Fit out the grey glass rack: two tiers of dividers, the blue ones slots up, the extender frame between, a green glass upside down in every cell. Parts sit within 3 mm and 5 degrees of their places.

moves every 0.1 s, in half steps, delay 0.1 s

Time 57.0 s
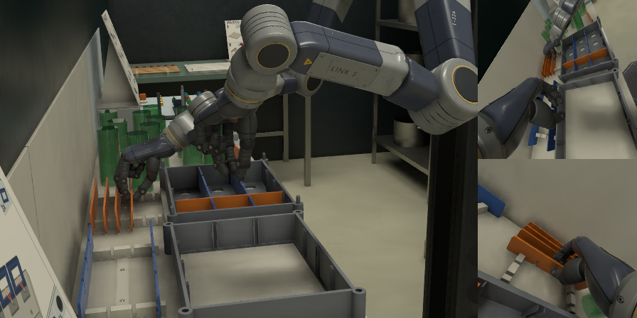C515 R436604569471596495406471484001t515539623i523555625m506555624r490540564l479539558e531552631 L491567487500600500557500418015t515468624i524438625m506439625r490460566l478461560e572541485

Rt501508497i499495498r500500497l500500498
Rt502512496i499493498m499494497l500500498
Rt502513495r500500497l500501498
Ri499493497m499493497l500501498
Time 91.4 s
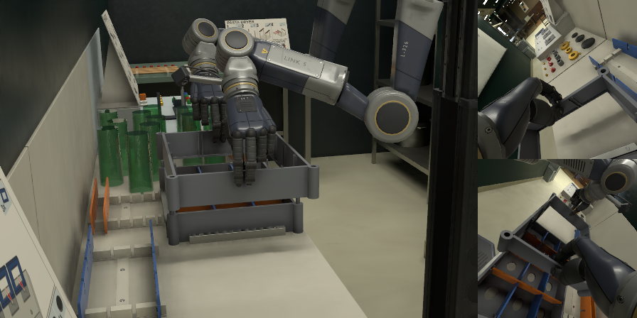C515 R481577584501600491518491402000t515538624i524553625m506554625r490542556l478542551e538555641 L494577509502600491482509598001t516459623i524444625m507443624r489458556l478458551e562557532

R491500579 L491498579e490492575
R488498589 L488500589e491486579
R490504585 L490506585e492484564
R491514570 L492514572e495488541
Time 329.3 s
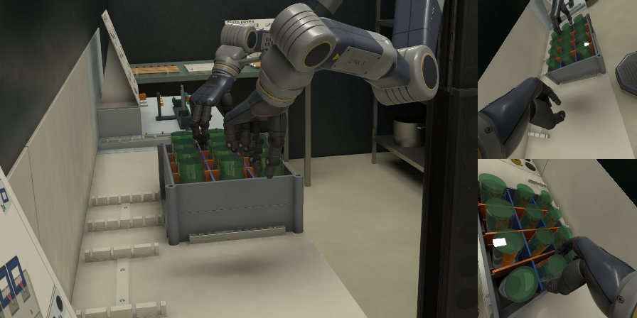C515 R479580600501600499436500424060t515509624i524584625m507584625r490541565l479539559e529544690 L502567489500600500557500418006t515468624i516439625m506457574r490460566l479461560e564537517

R502426514500502500500e471476507
R505422532500506500500e477476518
R503424552500510500500
R504442574500514500500
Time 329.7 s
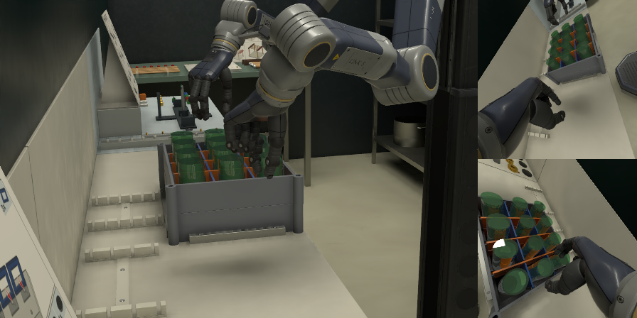C515 R479565603501600499434499425060t515509624i524584625m507584625r490540566l479539559e524540692 L502567489500600500557500418006t515468624i516439625m506457574r490460566l479461560e564537517

R505464590502518500500
R506484600502520500500
R506496600502520500500e562514543
R506502586502518500500e556512535
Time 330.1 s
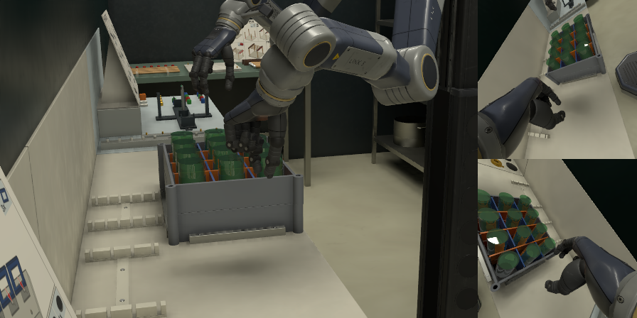C515 R480556621500600499425499434060t515509624i524584625m507584625r490540566l479539559e532542701 L503567489500600500557500418006t515468624i516439625m506457574r490460566l479461560e564537517

R503504568502514500500
R503512544502508500500
R502518524500504500500
R502514510
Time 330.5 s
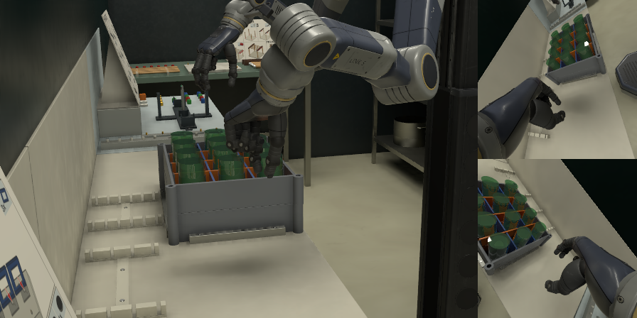C515 R481557636500600500418500442060t515509624i524584625m507584625r490540566l479539559e543544706 L503567489500600500557500418006t515468624i516439625m506457574r490460566l479461560e564537517

hold
hold
hold
hold
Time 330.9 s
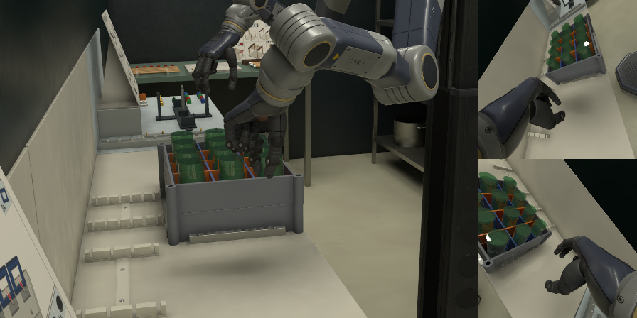C515 R481559637500600499418500443060t515509624i524584625m507584625r490540566l479539559e546546706 L502567489500600500557500418006t515468624i516439625m506457574r490460566l479461560e564537517

hold
hold
hold
hold
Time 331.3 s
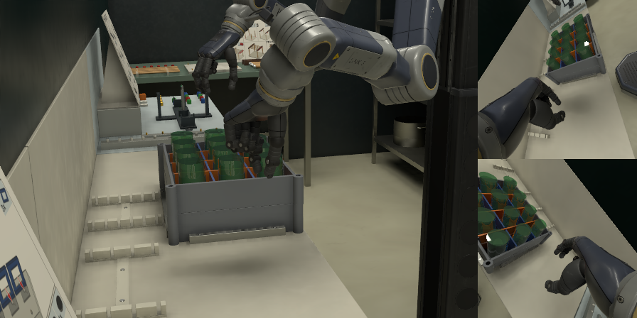C515 R481559637500600500418500443060t515509624i524584625m507584625r490540566l479539559e545545706 L502567489500600500557500418006t515468624i516439625m506457574r490460566l479461560e564537517

hold
hold
hold
hold
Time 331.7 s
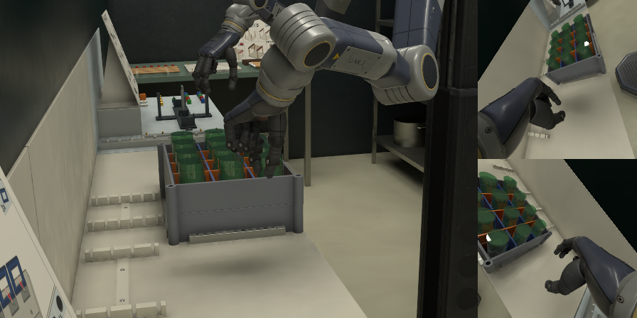C515 R481559637500600500418500443060t515509624i524584625m507584625r490540566l479539559e545545706 L502567489500600500557500418006t515468624i516439625m506457574r490460566l479461560e564537517

done
